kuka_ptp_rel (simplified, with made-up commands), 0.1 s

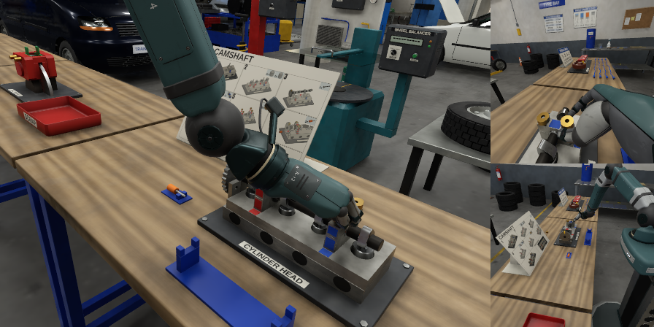R joints 61 55 101 -31 56, 418 -566 978, 67 -17 -73, -21 -98 3, 17, tips 17 24 124, 15 68 126, 7 44 64. Torso joints 776. Base. Camera -39 -678 1279, 76 47 -45, 56 -83 7

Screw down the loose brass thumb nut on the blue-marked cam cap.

PTP_REL {A1 -0.01, A2 0.04, A3 -0.06, A4 0.04, A5 0.00}
GRIP(19.7)
SET_index({index_x -0.1, index_y -1.7, index_z -0.1})
SET_middle({middle_x -1.0, middle_y -0.3, middle_z 0.8})
